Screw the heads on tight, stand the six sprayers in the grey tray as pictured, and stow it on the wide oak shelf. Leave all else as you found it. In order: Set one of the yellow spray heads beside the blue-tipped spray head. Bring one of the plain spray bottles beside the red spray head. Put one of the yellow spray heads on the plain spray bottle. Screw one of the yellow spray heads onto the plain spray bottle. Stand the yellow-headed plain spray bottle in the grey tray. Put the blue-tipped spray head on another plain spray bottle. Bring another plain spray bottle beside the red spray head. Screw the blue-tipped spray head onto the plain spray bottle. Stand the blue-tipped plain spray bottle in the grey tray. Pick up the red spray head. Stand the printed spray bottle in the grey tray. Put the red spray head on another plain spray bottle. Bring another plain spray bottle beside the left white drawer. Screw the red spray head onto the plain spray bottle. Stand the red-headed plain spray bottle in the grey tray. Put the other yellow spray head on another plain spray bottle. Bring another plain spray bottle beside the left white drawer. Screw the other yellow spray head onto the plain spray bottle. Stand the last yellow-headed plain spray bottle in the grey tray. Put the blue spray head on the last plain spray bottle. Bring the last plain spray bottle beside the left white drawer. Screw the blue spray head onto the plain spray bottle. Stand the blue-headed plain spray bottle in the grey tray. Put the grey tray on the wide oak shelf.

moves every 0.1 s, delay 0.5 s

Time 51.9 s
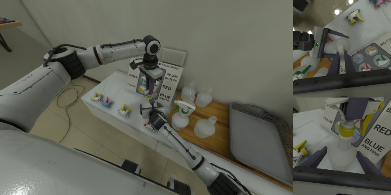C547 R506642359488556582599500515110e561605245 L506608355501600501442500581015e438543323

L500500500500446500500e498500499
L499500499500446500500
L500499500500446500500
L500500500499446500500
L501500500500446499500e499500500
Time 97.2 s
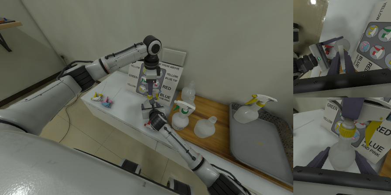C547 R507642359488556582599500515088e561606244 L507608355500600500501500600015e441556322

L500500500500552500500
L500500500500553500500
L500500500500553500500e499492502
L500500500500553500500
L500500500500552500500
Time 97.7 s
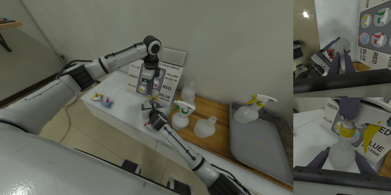C547 R507642359488556582599500515088e561605244 L507608355500600500553500585015e441555322

L500500500500552501500
L500500500500553501500
L500500500500553500500
L500500500500553500500e498494501
L500500500500553500500
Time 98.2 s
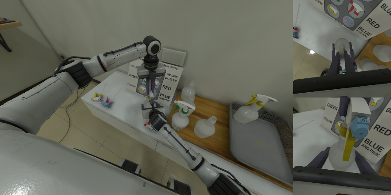C547 R507642359488556582599500515088e561605244 L507609355500600500600500491015e440552322

L500500500500553501500
L500500500500553501500
L500500500500552500500
L500500500500552500500e499493501
L500500500500553500500
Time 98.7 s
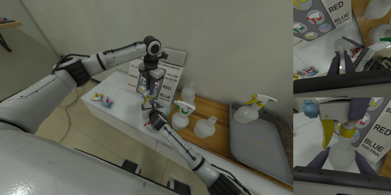C547 R507642359488556582599500515088e561606244 L507609355500600500554500416015e439550323

L500500500501553500500
L500500500501553500500
L500500500500553501500
L500500500500553501500
L500500500500553500500e500494501
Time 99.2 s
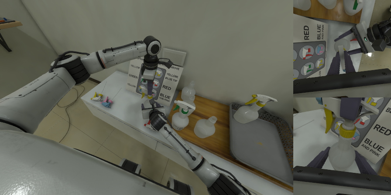C547 R507642359487556582599500515088e561606244 L507609355500600500458500409015e439548323

L500500500500553500500
L500499500501550500500
L500500500500539500500
L500500500500527500500
L500500500500522500500
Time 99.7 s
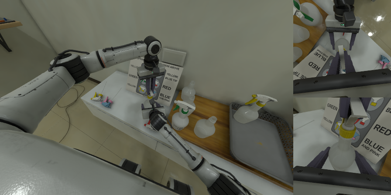C547 R507642359488556582599500515088e561606244 L507609355500600500401500487015e439546323

L500500500500522500500
L500500500500522500500
L499500499500522501500
L499500500501518501500
R500500500500499500504 L500500500500493500500
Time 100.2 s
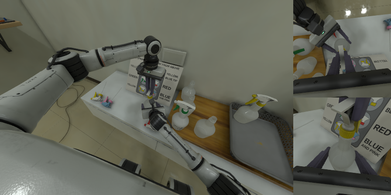C547 R507642359488556582599500514088e561606244 L507609355500600500414500551015e439546323

hold
hold
hold
hold
R500500500500501500518
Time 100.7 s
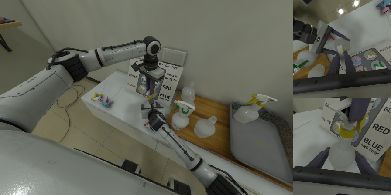C547 R507642359490556582599501512088e559606244 L507609354501600499423501563016e438546323

hold
R500500500
hold
R500496500 L501500500500493500500
R500490499499499500500 L501500500500481500500
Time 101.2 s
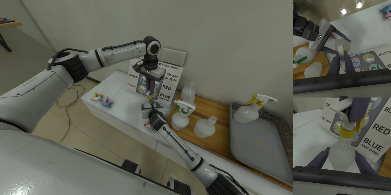C547 R507642359490556582599500512106e560606244 L507609355501600500422501563015e439546323

R500483499498499500500 L500500500500468500500
R499477499497499499500 L500499500500455500500
R499474499496499499500 L499499500499448500500e500501500
R499476499496499499500 L500500500499446500500
R499482499 L500500500500445500500
R499487500499499500500 L500500500500446500500e500501500
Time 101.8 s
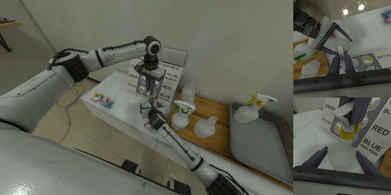C547 R507639359490557582599500512106e560605245 L507609355501600500411501546015e439547323

R500493500 L500500500499451500500
R500497500499500500500 L500500500499461500500
R500500500 L500500500500475500500
L500500500500489500500
hold
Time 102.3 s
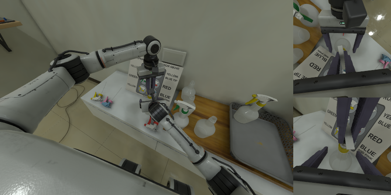C547 R506627358489561578599500514106e561602249 L507609355501600500413501451015e439548323

hold
R500500500500500500460
R500500500500500500460
R500500500500500500460
hold
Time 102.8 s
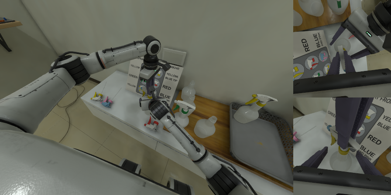C547 R506626358489562578599500514106e561602250 L507609355501600500448500415015e439549323

R500500500500500500460
R500500500500500500476
hold
hold
L500500500500498500500
L500500500500490500500
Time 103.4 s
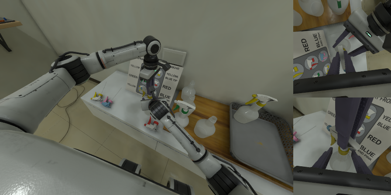C547 R506626358489562578599500514052e561602250 L507609355501600500448500415015e439549323

L500500500500480500500
L500500500500470500500
L500500500499464500500e500499500
L500500500499468500500
L499500500500475500500
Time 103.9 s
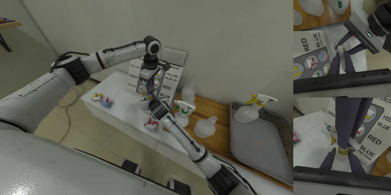C547 R506626358489562578599500514046e561602250 L507609355501600500453500412015e439549323

L500500500500486500500
hold
hold
hold
R500500500500500500484 L500500500500500500529
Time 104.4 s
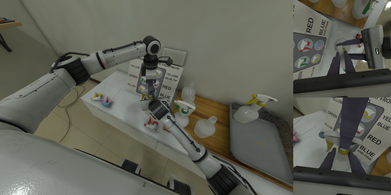C547 R506626358489562578599500514046e561602250 L507609355501600500508500400015e439550323

hold
hold
hold
hold
hold
L500499500
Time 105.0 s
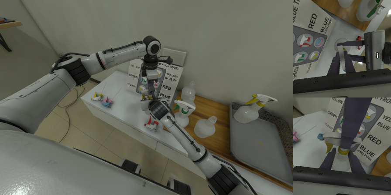C547 R506626358489562578599500514046e561602250 L507609355501600500512500401036e439550323

L500495500
R500498500 L500488500
R500491500 L500477500
R500481500 L500466500
R500472500 L499454499
R503466500e503491511 L498445500500501500500e503464501
R515465499500501500500e510491510 L497443500501504500500e499455499
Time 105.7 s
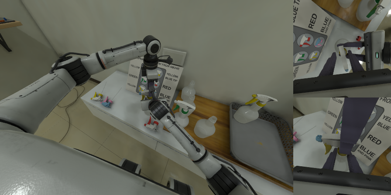C547 R506626358489562578599500514036e561602250 L507607355501600500512500401044e439549323

R529466497500503500500e516494505 L493448500503509499500e492455496
R539465496500504500500e521494503 L486466499506520498500e477469495
R546462496500504500500e525492504 L480484498509529498500e466489494
R549462496500504500500 L480501496510532499500e462503494
R550463495500504500500 L483511492511533500500
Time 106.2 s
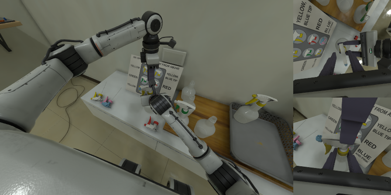C547 R508612358489562578599500514036e563598254 L507584355501600500510500401044e440533323

R551463495500505499500 L488522485510534502500
R551463496500505499500 L493532480509533503500
R551463496500505500500 L500542474508531505500
R551464495500504500500 L505548470508530506500
R553466494500505500500 L509550469509530507500
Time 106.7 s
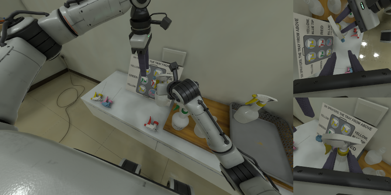C547 R531592355494562578600501508036e576594256 L498573353507599513465515408044e423527320

R553467493500505500500 L511549469510530507500
R554469492500505500500 L513546470511530507500
R555471491500505500500 L515543472513531507500
R557474489500505499500 L516540473514531506500
R557477487500505499500 L517538475515530506500
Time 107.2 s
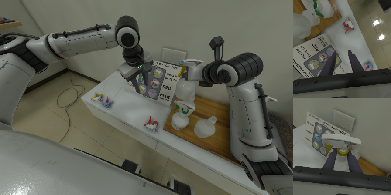C547 R560572352500562579600500499036e589585258 L497594340511596525417523449044e415538319

R558480486500505500500 L517535478515528507500
R559483484500505500500 L517533480514525506500
R559487482500505500500 L514530487512519505500
R559491481500505500500 L512527495509513504500
R559496480500505500500 L510525505505507502500
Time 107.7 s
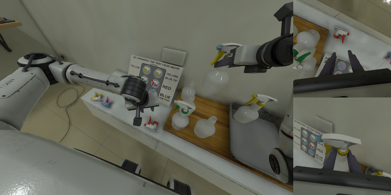C547 R590556346508562578600500490036e602576255 L505618324518590540402516509044e423549320

R559501478500504499500 L508523512
R559505477501504499500 L505517512
R558509476500505500500 L503511507
R557513477500506500500
R556517479500506499500 L500501501
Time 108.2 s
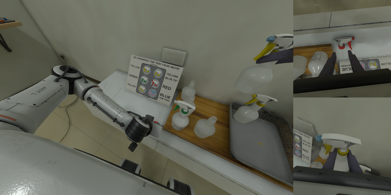C547 R623549336514562577598501482036e614571245 L512635317527582551412500547044e434559320

R555524481500506499500
R553530484500507500500
R547539490500507500500
R540546495500507500500
R532552501500507499500
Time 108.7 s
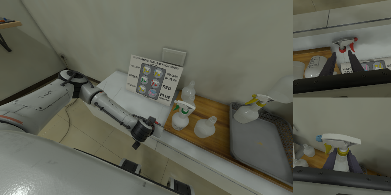C547 R654553324521562576596501473036e621572231 L515642321527582551412500547044e434561320

R525556506500507499500
R520557508500507500500
R516554508500506500500
R512546507499505500500
R508538506499504500500
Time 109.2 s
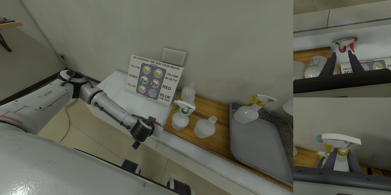C547 R680574317529562573593501462036e620579223 L514642321527582551412500547044e434561320

R503527503
R500518501
R500508500
hold
R499500501
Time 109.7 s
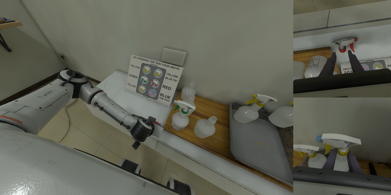C547 R690602320537562569588500453036e615585224 L514642321527582551412500547044e434561320

hold
hold
hold
R500505500501500500500 L502506503
R500511501502500500500 L504512506
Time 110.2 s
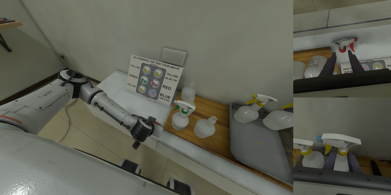C547 R691609321538562569588500452036e614587224 L514642321527582551412500547044e434561320

R500516502 L505518509
R500517501501500501500 L506521510500499500500
R500516500 L506519511
R500513500 L505514509
R501509500 L503510506
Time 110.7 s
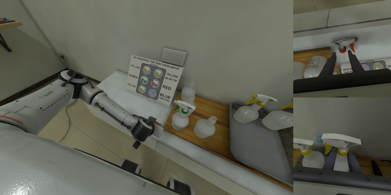C547 R691611321538561570588501452036e613588224 L515645322527582551412500547044e435562320

R500506500 L501507504
L501503502
hold
hold
hold
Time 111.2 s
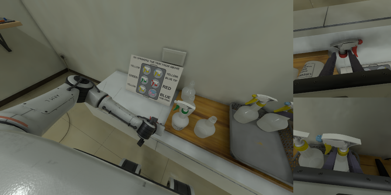C547 R691619322537561570588502452036e611589224 L518654327526582551411500546044e438566318

R500500500500500500512 L500500500500500500460
L500500500500500500460
L500500500500500500460
hold
L500500500499500500490
L500500500500500500490
R499498498 L499495500500500500490
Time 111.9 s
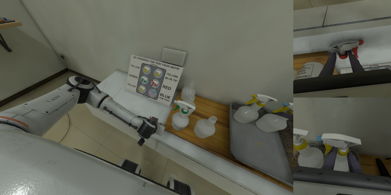C547 R691619322537561570588502452036e611589224 L519654328527582551411500546043e438566318

R497495494 L499486500
R493488486e496508487 L501477500499498499500
R488481477 L504472497498496497500
R484473469 L506470494495490494500
R480467462 L510468490492481489500
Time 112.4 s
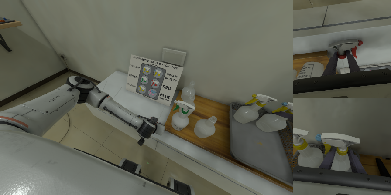C547 R691619321537561570588502452048e611590224 L518654328527582551411500546033e438566318

R473469464499500500500 L513468487489476486500e506498501
R464477473496500500500 L514468485488474486500e509502500
R454487484492500501500 L514468486488473486500e510503500
R444497495488500502500 L514469485488473485500e511505499
R438504503487500503500 L513468487487473485500
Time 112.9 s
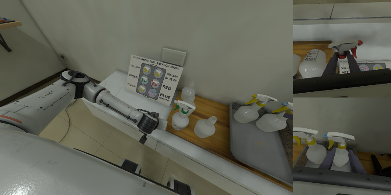C547 R683607307538561570587502451048e609594210 L521638325527583549406512530033e436561320

R435506506488499503500 L511467488486474485500
R435505507489499503500 L508466491485475484500
R435503507491498503500 L505464494484477483500
R435501506493498503500 L499463498481480483500
R434500505494498502500 L493463503477484483500
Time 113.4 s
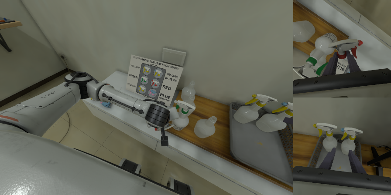C547 R657601300537571559587496451048e607597204 L528621317527587542411539475033e442563320

R435497504496498502500 L486463508476487481500
R437496504497498502500 L478464512477488479500
R438495505499497502500e504490524 L473466515478488478500
R439495504500497502500e530469520 L471469516479488477500
R440497502500498502500e535457526 L470471516480489477500
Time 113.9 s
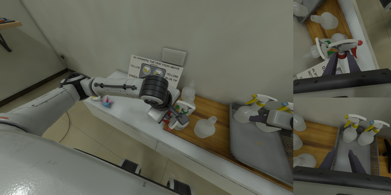C547 R621602304533581548588492454048e603599216 L529600315540589523445544429033e434564319

R439499503501498502500e523457535 L470473515480490478500
R438501504503497501500e508463541 L474476514483492480500
R437504505506496501500e494471543 L479481512486494483500
R440506507508496501500e484484539 L484487508490495488500
R446509508510497500500e475499531 L490492505494497493500
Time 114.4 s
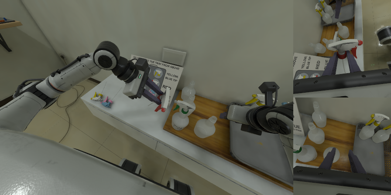C547 R587599306530582548590493457048e609589230 L515582323571570502479524405033e400565305

R459512510510497500500e477507518 L495495503496499496500
R475514513507497501500 L497497502497500497500
R489515513504498501500 L497498501498499497500
R498513511 L496497501498499497500
R502509508 L497498501
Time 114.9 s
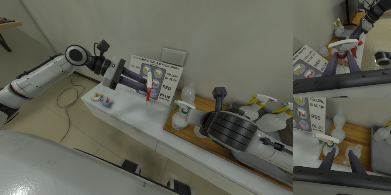C547 R553603310528573562592497461048e604578252 L504573329588547497494503400033e385563292

hold
hold
hold
R501503503
R503508508
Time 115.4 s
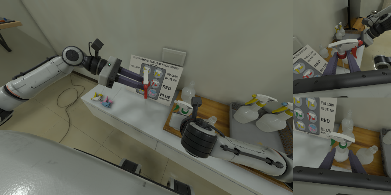C547 R549609315527570566593500463048e601581252 L502571330590543496495500400033e383563290

R505513512
R506516515499499500500
R506517515
R505515514500500501500
R504512511
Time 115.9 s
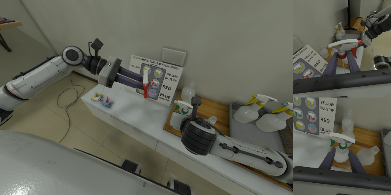C547 R550611318526570566593500463048e602581252 L502571330590543496495500400033e383563290

R504509509e502498500
R503506506
R501504504 L500500500499500500500
hold
hold
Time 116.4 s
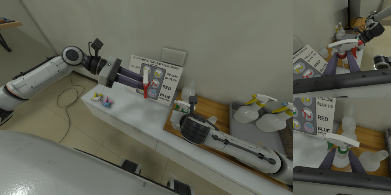C547 R553619325526571566593500463048e603582250 L502571330590543496495500400033e383563290

R500500500
hold
R500500500500500500482
hold
hold
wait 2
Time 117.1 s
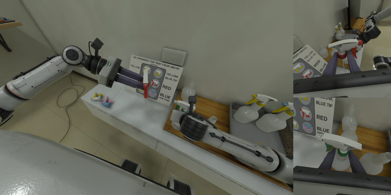C547 R553621327525571566593500463048e603581250 L502571330590543495495499400033e383563290

hold
R500498500
R500491500
R501481500
R502472501
R506466502
R515461504e510479506
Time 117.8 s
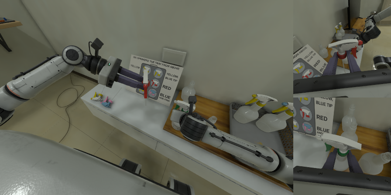C547 R553620327525571566593500464037e603581250 L502571330590543495495499400033e383563290

R526457507
R532454509
R536454510
R540458509
R545464507
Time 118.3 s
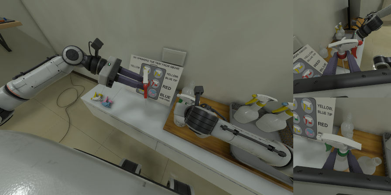C547 R557605328525571566593500464037e606575253 L502571330590543495495499400033e383563290

R552474503e525480473
R557484499500501499500
R559497495
R558508491500502500500
R557514488
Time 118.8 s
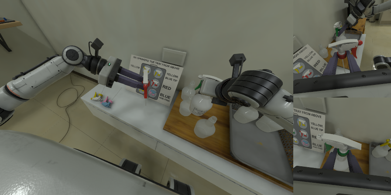C547 R578581332525571566593500464037e617562247 L502571330590543495495499400033e383563290

R555518486
R554521483500501499500e511489452
R552523481500502499500
R550526480
R548527480500501500500
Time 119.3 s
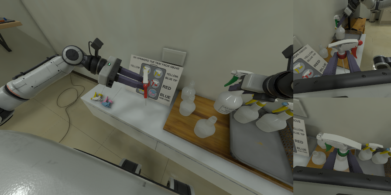C547 R609581328527571565592500462037e629557224 L502571330590543495495499400032e383563290

R543525481500501500500
R536524484500501500500
R524524489500501500500
R514522493
R506518497
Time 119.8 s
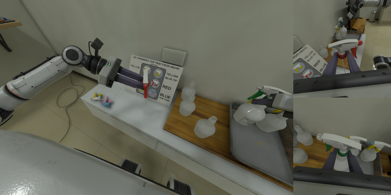C547 R638594318528571565592500460037e632551200 L502571330590543495495499400032e383563290

R501514499
R499508500
hold
hold
hold
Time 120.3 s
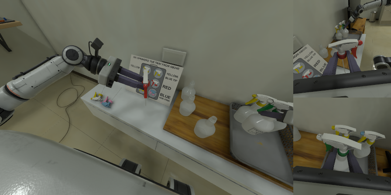C547 R650606312529571565591500459037e632549194 L502571330590543495495499400032e383563290

hold
R500506501
R500512501500500501500
R500517501
R500519500
R499517500
R500514500
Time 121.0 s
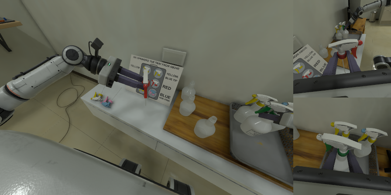C547 R650608312529571564591500459037e632550195 L502571330590543495495499400032e383563290

R500510500
R500506500
R500503500
hold
hold
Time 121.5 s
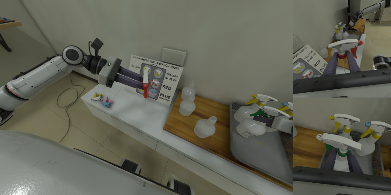C547 R649618313528571564591501459037e631553196 L502571330590543495495499400032e383563290

R500501499499500501511
hold
R500501500500500500500
hold
hold
hold
